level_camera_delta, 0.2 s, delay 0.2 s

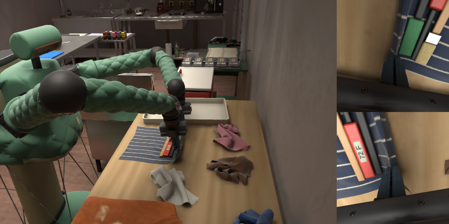R 8 693 1006, 13 99 -2, 97 -13 -19, 2. L 41 693 1193, 13 99 -3, -97 13 19, 2. Base. Camera 746, -2 46 89, 100 4 0

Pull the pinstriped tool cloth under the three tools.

R498500501500500498499 L498499500499500498499 B500500500
